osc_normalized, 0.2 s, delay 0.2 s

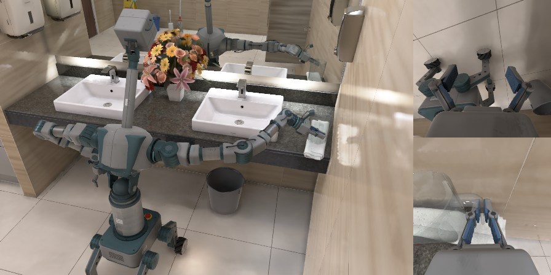R 506 -906 907, 13 -91 -40, -99 -12 -5, 8. L 233 333 442, 0 0 -100, 97 -23 0, 96. Base. Camera -1026 -830 1842, 78 28 -56, 34 -94 0

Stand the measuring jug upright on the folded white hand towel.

[0.000, 0.000, 0.000, 0.000, 0.000, 0.000, 0.43, 0.000, 0.000, 0.000, 0.000, 0.000, 0.000, -1.00, 0.000, 0.000, 0.000]
